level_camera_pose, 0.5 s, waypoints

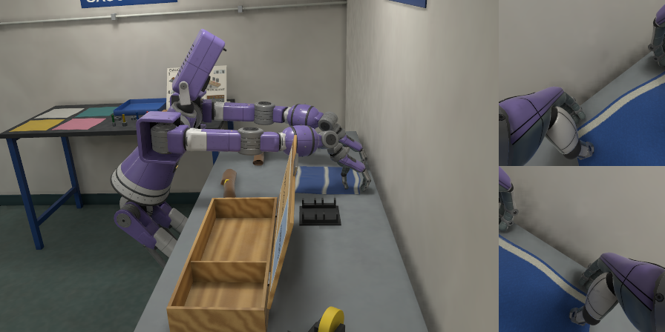R 361 750 1623, 1 100 0, 99 -1 -17, 44, tips 15 17 124, 21 76 126, 4 77 125, -13 77 122. L 397 749 1826, 0 100 0, -99 0 17, 44, tips 15 -17 124, 21 -76 125, 4 -76 125, -12 -77 122. Base. Camera 1628, -2 37 93, 100 6 0
R590687656501600500599499483044t500500500i500500500m500500500r500500500 L599687706500600500401500517044t500500500i500500500m500500500r500500500 B500500500

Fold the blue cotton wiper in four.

R590689656500600500599500483044 L599689707500600500401500517045
